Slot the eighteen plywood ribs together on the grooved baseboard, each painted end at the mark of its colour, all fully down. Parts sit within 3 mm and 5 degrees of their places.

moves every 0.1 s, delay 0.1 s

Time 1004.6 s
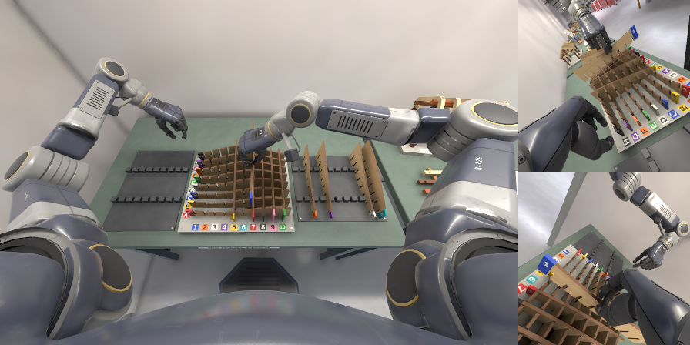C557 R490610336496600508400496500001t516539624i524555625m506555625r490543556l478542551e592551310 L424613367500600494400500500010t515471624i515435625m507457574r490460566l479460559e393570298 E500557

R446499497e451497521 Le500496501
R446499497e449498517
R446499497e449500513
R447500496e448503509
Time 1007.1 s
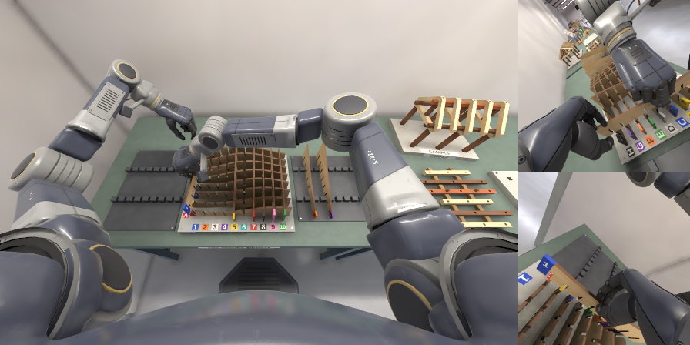C557 R440626334495599513400495498001t515539624i524555625m506555625r490543556l478542551e544558321 L435614366500600495400500500010t515471624i515435625m507457574r490460566l479460559e395572298 E500557

R501500498 L514515498t500497500i500503500m499500500r499500500e504506502
L505517498t500495499i500505499m500500499
L501514499t500500501i500500501m500500501
L501508499t500497500i500504499m500499500
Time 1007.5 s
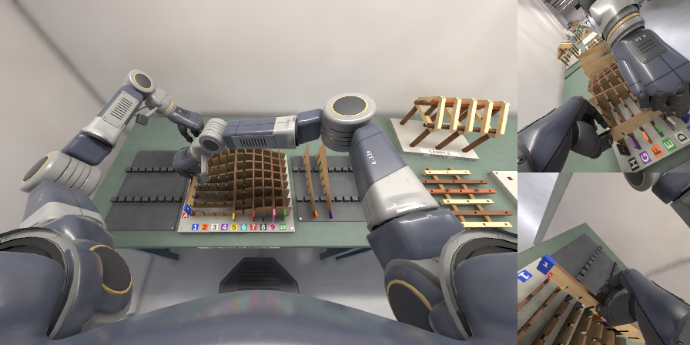C557 R440627334495599514400496497001t515539624i524555625m506555625r490543556l478542551e544558321 L440621366500600495400500500003t515467624i516440625m506457574r490460566l479460559e396575298 E500557

Lt500503500i500499500m500500501
Lt500501500i500499500
L501499498t500497501i500502501
Lt500497501
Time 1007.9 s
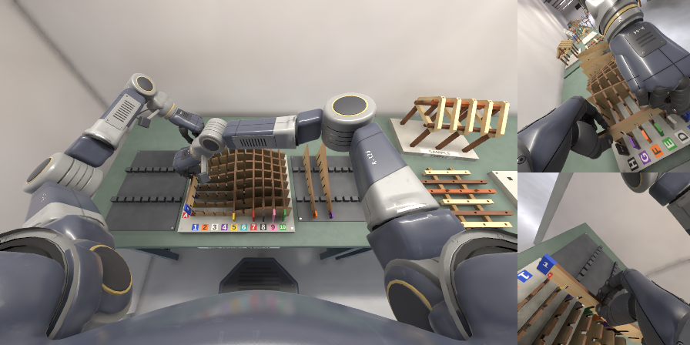C557 R440627334495599514400496497001t515539624i524555625m506555625r490543556l478542551e544558321 L440622366500600495400500500004t515467624i516440625m506457575r490460566l479460559e396576298 E500557

Lt500495500i501505500
Lt500494500i501506500
L501499499i501506500
Lt500499499i500504499
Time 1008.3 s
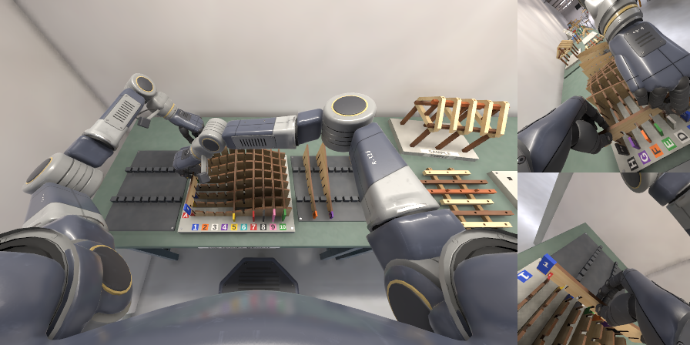C557 R440627334495599514400496497001t515539624i524555625m506555625r490543556l478542551e544558321 L440622366500600495400500500000t515463625i516444626m506457575r490460566l479460559e396576298 E500557

Lt500492497i501509496m500500498r500500499
Lt502484493i503515493m500500497r500500497l500500497
Lt502476491i503516492m500500497
Lt502477491m500500497r500500497
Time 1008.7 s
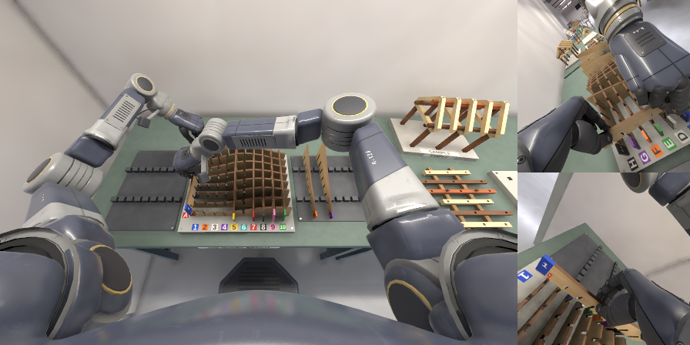C557 R440627334495599514400496497001t515539624i524555625m506555625r490543556l478542551e544558321 L440622366500600495400500500000t515463624i517447626m506457573r490460564l479460558e397576298 E500557

Lt502478492i503520491m500500497r500500497l501499498
Lm500500497l501499498
Li504522491m500500497r500500497l501499498
Lm500500497r500499497l500500498
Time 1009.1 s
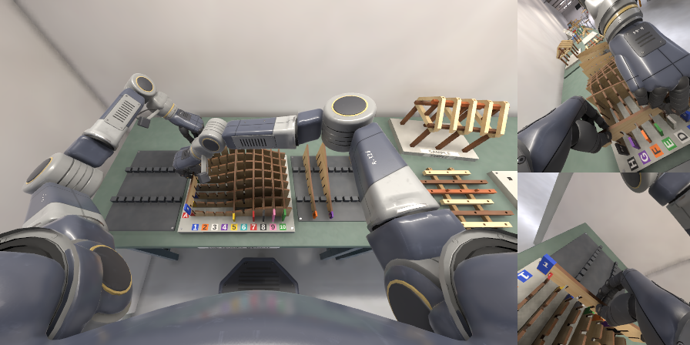C557 R440627335495599514400496498001t515539624i524555625m506555625r490543556l478542551e544558321 L440622366500600495400500500000t515461624i516446626m507457569r490460561l479459555e396576298 E500557

hold
Lm500500497r500499497l500500498
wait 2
Lm500499498r500499499l500499499
hold
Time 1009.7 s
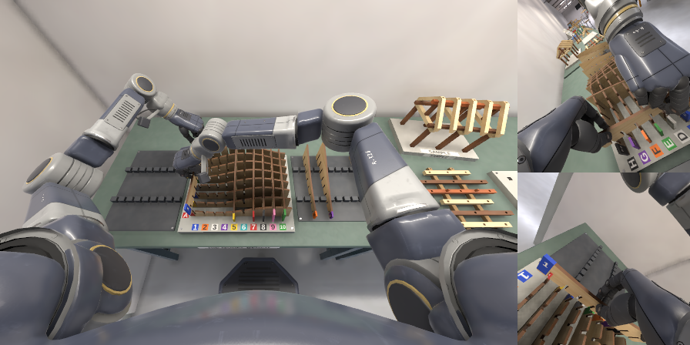C557 R440627334495599514400495498001t515539624i524555625m506555625r490543556l478542551e544558321 L440622366500600495400500500000t515461624i516446626m507456564r490458557l478459552e396576298 E500557

L502498499
Lm500499499r500499499
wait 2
R500501499501501499500 L501500498501501499500
R499503499502502499500 L501502498501502498500
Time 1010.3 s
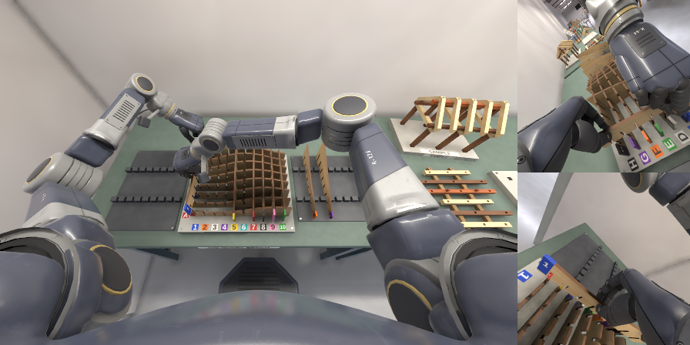C557 R440627335495599514400495498001t515539624i524555625m506555625r490543556l478542551e544558321 L440622366500600495400500500000t515461624i516446626m507455563r490457556l478458551e397576298 E500557

R500508499 L501508498
R501514498e497507499 L501514498
R501517499e495508499 L501517499
R501516499t502518493i497490496 L501517499
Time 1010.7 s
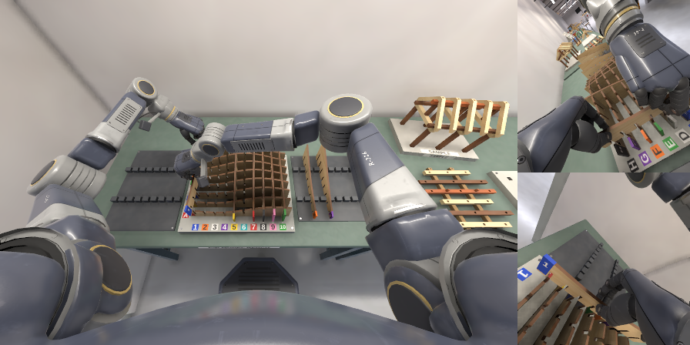C557 R440631335496599516400497499001t515539624i524555625m506555625r490543556l478542551e542559321 L440626366502600496400502502000t515461624i516446626m507455563r490457556l478458551e397579298 E500557

R502516499 L501516499
R501515499 L501515499
R501514499 L502513499
R501512499t502514495i498493497m499493497 L501511499
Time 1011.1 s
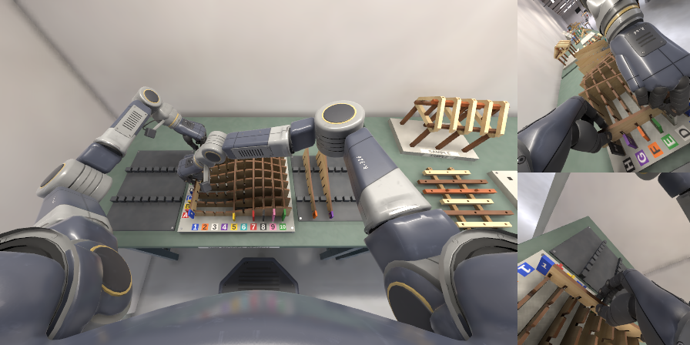C557 R440639335496599516400496499001t515539624i524554625m506554625r490543556l478542551e541563321 L440633366502600496400502502000t515461625i516446626m507455563r490457556l478458551e399582298 E500557

R501507499t501505498i500498499m500498499 L501506498
Rt500499500i500501500m500501500
Rt500498500i500502500m500502500
Rt500497500i500503500m500503500
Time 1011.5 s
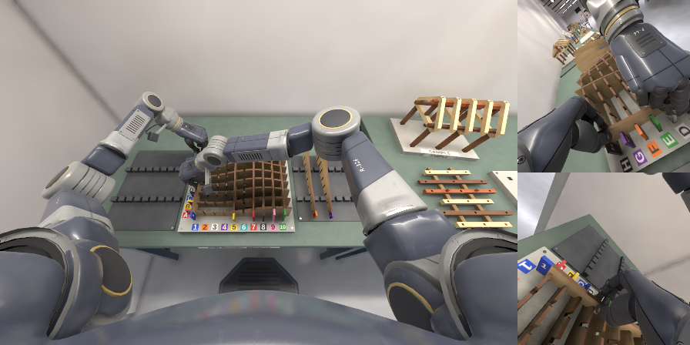C557 R440641335496599516400496499003t515537624i524555625m506555625r490543556l478542551e541565320 L440636366502600496400502502000t515462625i516447626m507455563r490457556l478458551e399583297 E500557

Rt500497500i500504500m500504500
hold
Rm500503500r500498504l500499504
Rt500499500i500501500l500499503
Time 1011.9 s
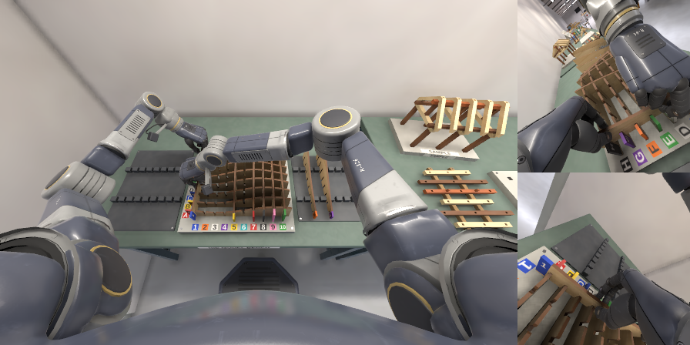C557 R440641335496599516400497499010t515534624i524559625m506559625r490543556l478542551e541565320 L440636366502600496400502502000t515462625i516447626m507455563r490457556l478458551e399583297 E500557

Ri500501500r500498507l501498506
Rr500500504l500500503
Rr500500504l500500503
Rr500500502l500500502
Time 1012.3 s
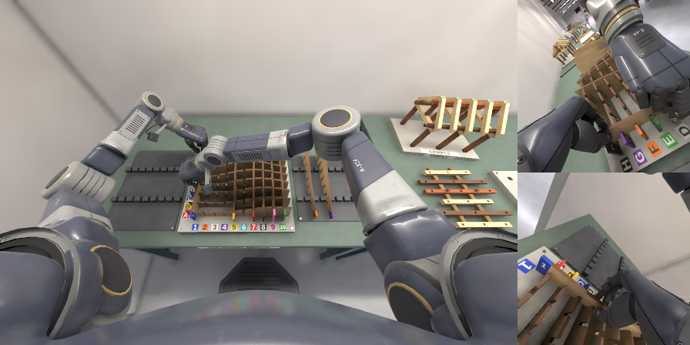C557 R440641335496599516400496499012t515533624i524560625m506561625r490541562l478540556e541564320 L440636366502600496400502502000t515462625i516447626m507455563r490457556l478458551e399583297 E500557

R501497498r500499503l501499503
R501489497499500500500r500500502l500500501
R502482494498500499500t500502500i500497500m500497500r500499502l501499501
R502486487495500499500t500504499i500499500m500498499r500500501e500492501
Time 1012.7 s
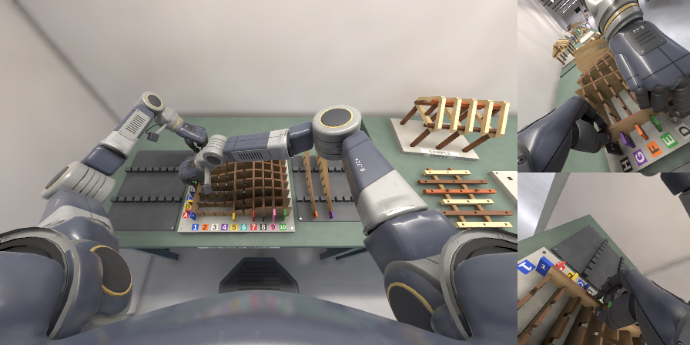C557 R440639334497599515400497499012t515533624i524561625m506561625r490541565l479539559e541564320 L440636366502600496400502502000t515462625i516447626m507455563r490457556l478458551e399583297 E500557

R502493480493500499500t500503500i500498500m500497500
R502497477491500498500m500499500
R502498477491501498500t501507498i499496499m500496499r500500498l500501498
R501502481493501499500t500503500i500496500m500495500r499500500l500501500
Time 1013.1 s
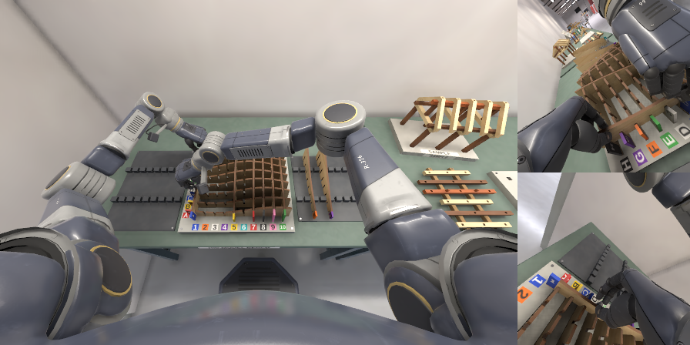C557 R440636327499600506400499499007t515536624i524559625m506558625r490540566l479539559e541562321 L440636366502600496400502502000t515462625i516447626m507455563r490457556l478458551e399583297 E500557

R501506487495500499500t500503500i500496500l500500501 L502500499
R502509493i500497501m500496501r500500501 L502505499
R502511497t499502501i500496500m500496500 L501510499
R501512499t500503501i500496500m500497500 L501512499
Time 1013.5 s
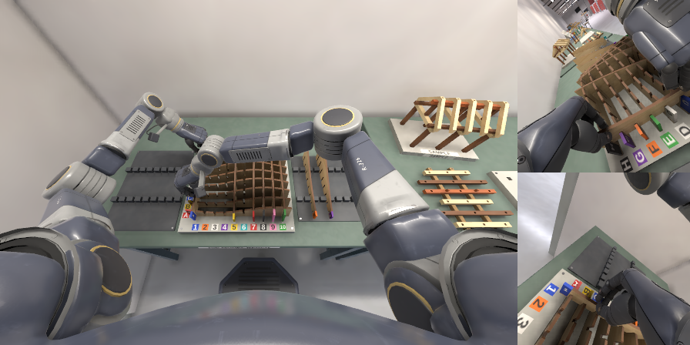C557 R441638321500600498400500500000t515540624i524554625m506553625r490540566l479539560e541564320 L440637366502600496400502502000t515462625i516447626m507455563r490457556l478458551e400583297 E500557

R501511499t500501500i500498500e496504499 L502512499501500501500
R501511499t501509497i499495498m500496498r500500498l500500499e497505499 L502512498e502502501
R501511499i499495498r500500497l501500497 L502510498500500500500
Ri499495498r500500497 L501505498
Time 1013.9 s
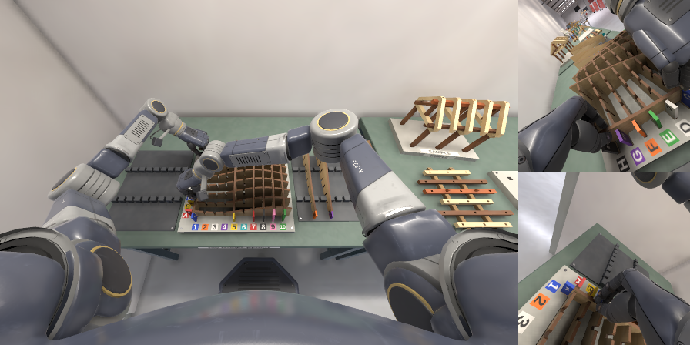C557 R440643321500600498400500500000t515541624i524551625m506550625r490540566l479539560e540567320 L440642366501600497400501501000t515462625i516447626m507455563r490457556l478458551e400585297 E500557

Rt500504499i499498500m500498501r500500497l501501497 L502502498t502484494i503516494
R503502498t501509497i499496499m500496499r500500497l500500497 L502501498t501494498i501505498
R503499498l500500498 L502499498t500501500i500499500
R503496499t500506497i499499499m500500499r499500500l501500500 L501499498t500502500i499497500
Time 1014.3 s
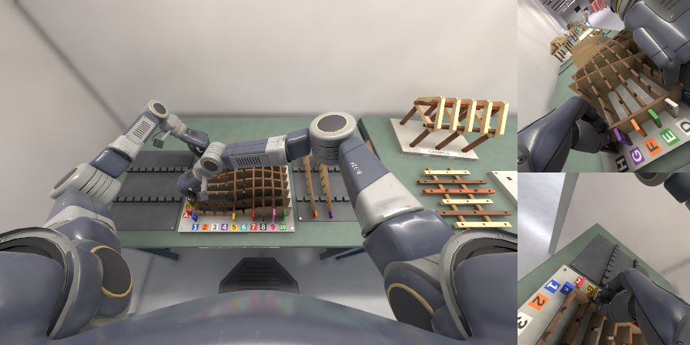C557 R440644322500600498400500500000t515541625i523550625m506548624r490540562l479539556e540568320 L440643367501600497400501501000t515463625i517447626m507455563r490457556l478458551e401585298 E500557

R502492499t500501499i500502499m500503500r500500502l500500503 L501498498t500502500i499496500
R501490498t499490500i500506499m499512501r500500504 L501497498t500503500i499496500
R501491498t499490501i501511501m500512501r500501503l500500503 Lt500505500i499494500m500502503r500500503l501502502
Ri500510501r500500502 Lt500503500m500501503r500501504l501502503
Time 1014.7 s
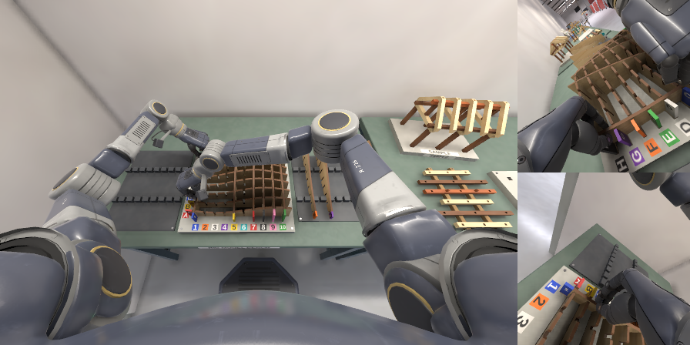C557 R441641321500600498400500500000t515540624i524552625m507553625r490540563l479539557e540566320 L440643366501600496400501502002t515466625i516443626m507455563r490457556l478458551e401585297 E500557

Rt500496500m500504500r500500502l500500502 Lt501500500i500497500m500501507r500502507l501502506
Rl500500501 Lm500500504r500501504l500501505
Lr500500504
Lm500501504r500500502l500500502
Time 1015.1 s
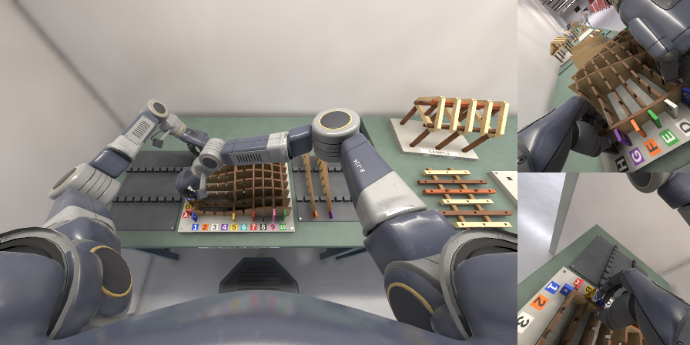C557 R441640321500600498400500500015t515532624i524562626m506562625r490540566l479539560e541566320 L440643366501600496400501502005t515468625i516439626m507456569r490459562l479461557e401585297 E500557

Lr500500502l500500502
R501496498 L501497499t500502500i500499500r500500502
R501484499 L501486499m500500502
R503470500e504483503 L501473498r500501501
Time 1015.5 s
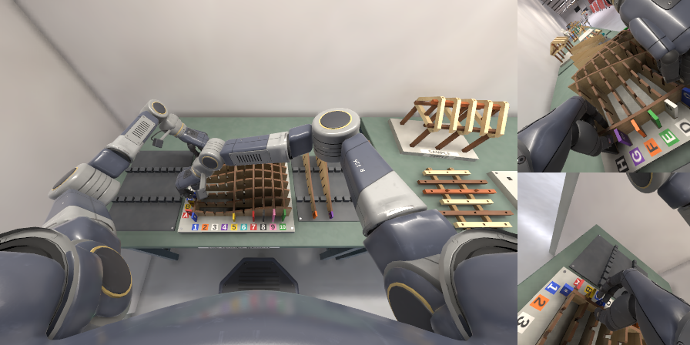C557 R441640321500600498400500500016t515532624i524562626m506562625r490540566l479539560e541565320 L440643366501600496400501502004t515467625i516438626m507457572r490459565l478461559e401585297 E500557

R510460500e513476504 L501464498m499499502
R519458501501500500500e521473504 L501460498
R535472504501500500500e535482502 L502458499e494481504
R549489508502500500500e547493500 L502458499t500501499i500499499e495478504
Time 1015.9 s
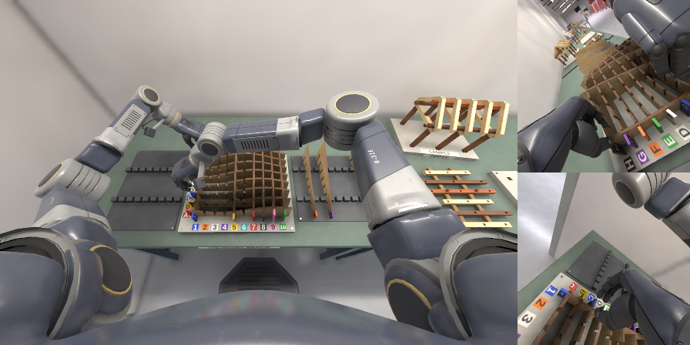C557 R445624322500600499400500500016t515532624i524562626m506562625r490540566l479539560e546555322 L440628366501600497400501502007t515469625i516438626m506457574r490460566l478461559e398580298 E500557

R555498509502500500500e552499497 L499459499
R556500508502500500500e551500493 L496462499t500502500i499498500
R555500508502500500500e551501489 L488472498499499501500
R554500508502500500500e549503485 L482484498499498501500
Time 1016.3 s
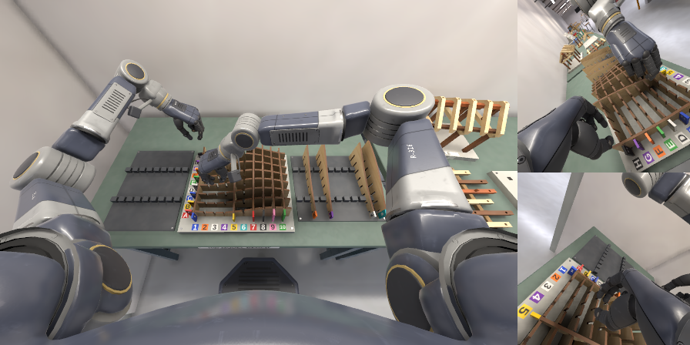C557 R466622326500600502400500500016t515532624i524562626m506562625r490540566l479539560e568553320 L439611366501600496400501502008t515470624i516437625m506456575r490460566l478461559e395571299 E500557

R553500508502500499500e547504481 L487493499
R554500509502499499500e544504478 L496497499
R555500509502499500500e545505473
R555500508502500500500e542508470
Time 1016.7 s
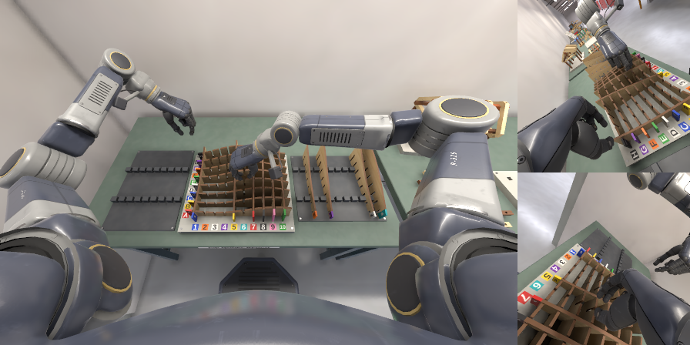C557 R490622330500600505400500500016t515532624i524562626m506562625r490540566l479539560e590553312 L434607366500600495400500500010t515471625i515436626m506456575r490460566l478461559e394568298 E500557

R555500508e537508469
R554500508502500500500e532508468
R554500509e530509466
R554500509502500499500e525509467
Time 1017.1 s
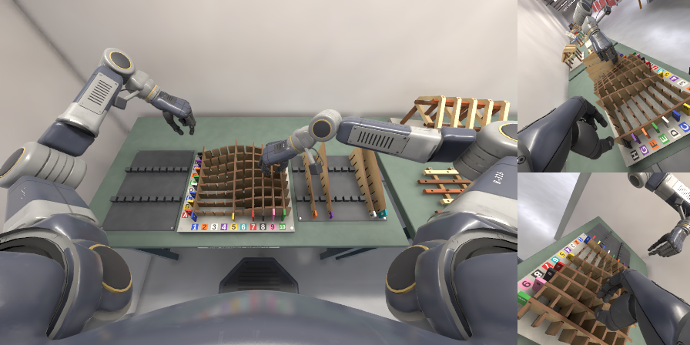C557 R516622335499600508400499500016t515532624i524562626m506562625r490540566l479539560e610557293 L434606366500600495400500500010t515471625i515436626m506456575r490460566l478461559e393568298 E500557

R554500509502500499500e521509468
R553500509502500500500e518508469
R553505508502500500500e514509472
R549512508502500499500e510510477
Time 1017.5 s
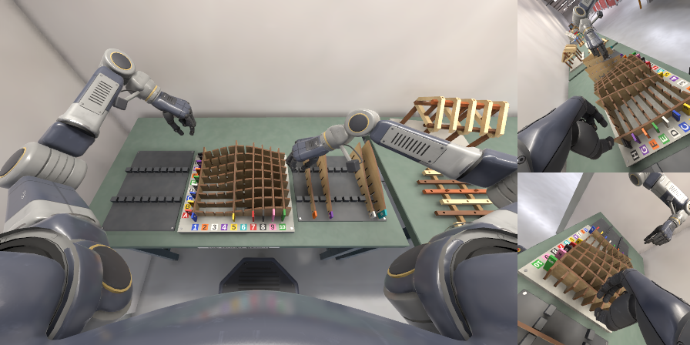C557 R537622339499599511400499500016t515532624i524562626m506562625r490540566l479539560e617561282 L434607366500600496400500500010t515471625i515436626m506456575r490460566l478461559e393568298 E500557

R533528505e503516488
R516543502e497524497
R505542501e495524500
R500532500501500500500e495517502
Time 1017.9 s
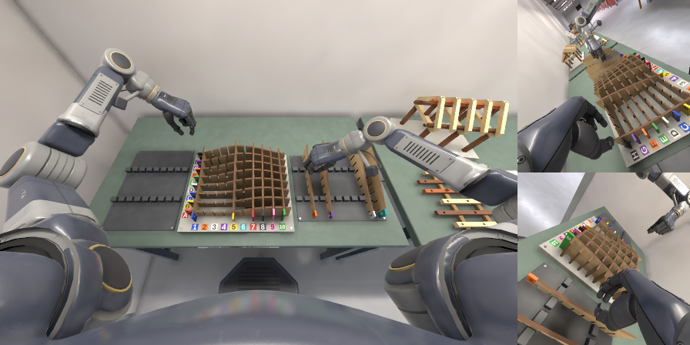C557 R552634342499599513400499500016t515532624i524562626m506562625r490540566l479539560e619568275 L434607366500600496400500500010t515471625i515436626m506456575r490460566l478461559e393568299 E500557

R499517499e497508502
R499505498e498503502
Re499501502
hold
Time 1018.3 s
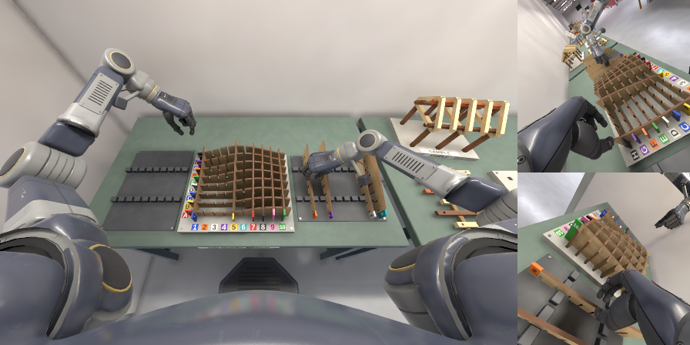C557 R552643342499599513400499500016t515532624i524562626m506562625r490540566l479539560e618573275 L434607366500600495400500500010t515471625i515436626m506456575r490460566l478461559e393568298 E500557

R500499499
hold
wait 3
R499499499 L499500498
hold
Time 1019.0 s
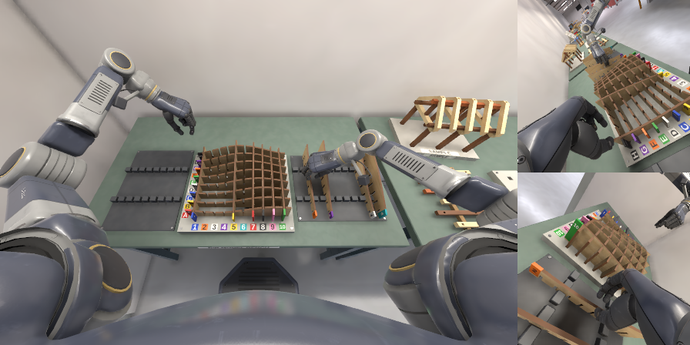C557 R552642342499599513400499500016t515532624i524562626m506562625r490540566l479539560e618572275 L434607366500600496400500500010t515471625i515436626m506456575r490460566l478461559e393568298 E500557

R499500499
hold
hold
R500508499
R499516500499499499500
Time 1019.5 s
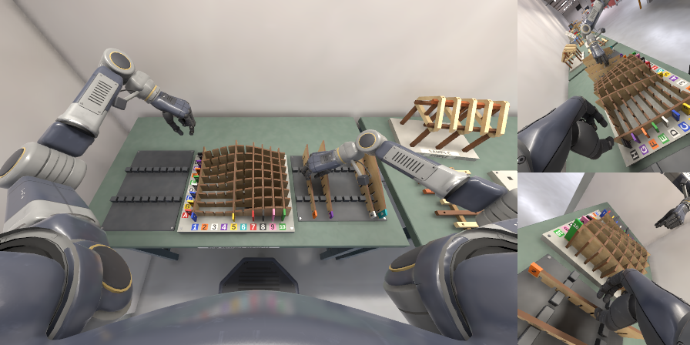C557 R552643342499599513400499500016t515532624i524562626m506562625r490540566l479539560e618572275 L433607366500600495400500500010t515471625i515436626m506456575r490460566l478461559e393568298 E500557

R499518500
R500515499
R500508499
R500502499
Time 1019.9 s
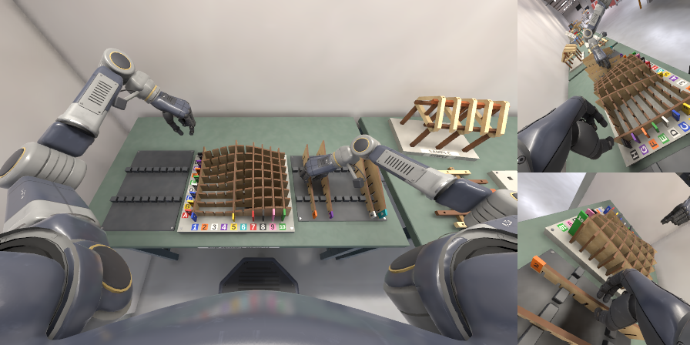C557 R552650342500599512400500499016t515532624i524562626m506562625r490540566l479539560e616577276 L433607366500600495400500500010t515471625i515436626m506456575r490460566l478461559e393568298 E500557

hold
Rt500504500i500495500m500496500
Rt500505500i500494500m500495500
Ri500494500m500495500
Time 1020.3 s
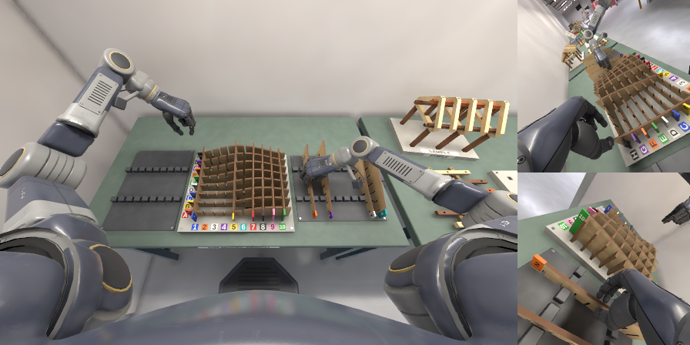C557 R552650342500599512400500499010t515534624i524559626m506559625r490540566l479539560e616577276 L433607366500600495400500500010t515471625i515436626m506456575r490460566l478461559e393568298 E500557

Rt500504500i500493500m500495500
Rt500504500i500494500m500495500
Rt500502500i500497499m500495500
Rt500504499i499496498m500498499
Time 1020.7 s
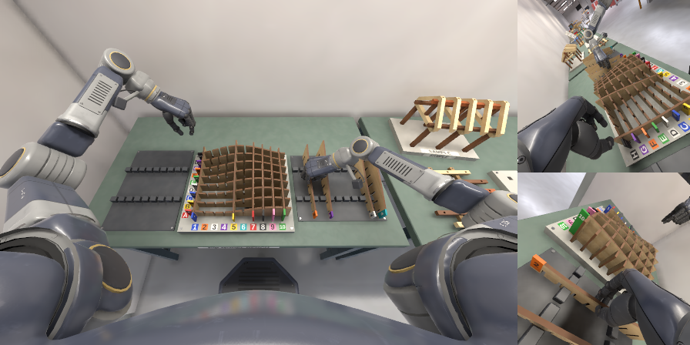C557 R552650342500599512400500499003t515536625i524554627m506555626r490540566l479539560e616577276 L433607366500600495400500500010t515471625i515436626m506456575r490460566l478461559e393568298 E500557

Rt501512496i498493497m499496497r500500498l500500498
Rt502519492i497490496m499493495r500500497l501500497
Rt502521492i497489496m499492496
Ri497488496m500491496r500500497l501501497
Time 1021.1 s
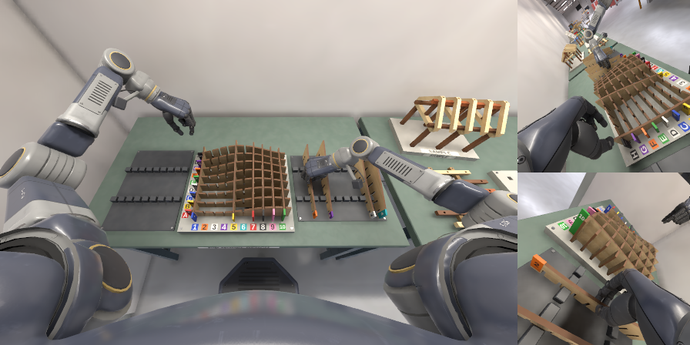C557 R552650342500599512400500499001t515538624i524554626m506554625r490540564l479539557e616577276 L433607366500600495400500500010t515471625i515436626m506456575r490460566l478461559e393568298 E500557

Rr500500497
Rl500500498
Rr500500497l500500498
hold
R500498499r500501497l500501498
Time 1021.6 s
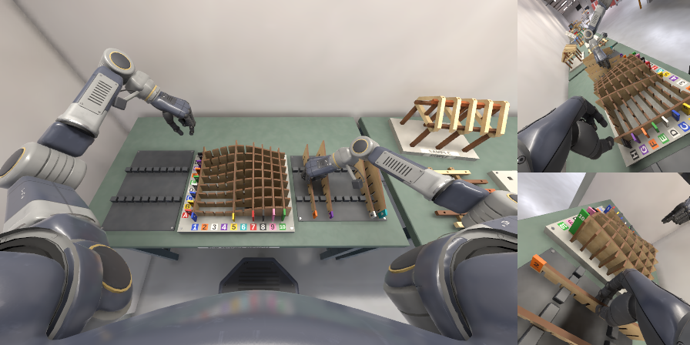C557 R552650342500599512400500499001t515538624i523553626m507554625r490540561l479540554e616577276 L433607366500600495400500500010t515471625i515436626m506456575r490460566l478461559e393568298 E500557

R501490499
R501479499501500500500e504488500
R501467498503500502500r500501498l500501498e507484495
R501458498505501504500e509485488
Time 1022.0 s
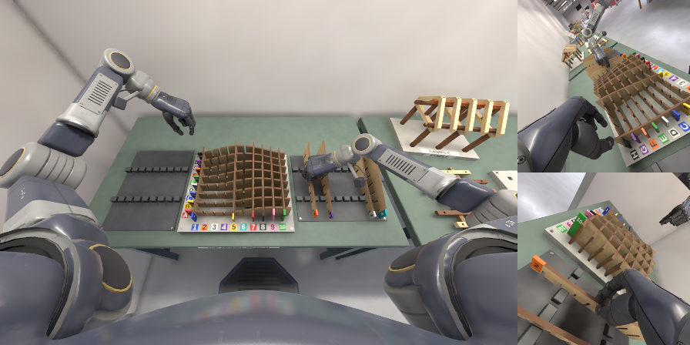C557 R552646342500599513400500499001t515538624i523553626m507554625r490541558l479541553e617575276 L433607366500600495400500500010t515471625i515436626m506456575r490460566l478461559e393568298 E500557

R501451498504501504500e508483490
R500448498t503520492m498491495r499501499e506477497
R497447498e504474502
R492450499e502474505
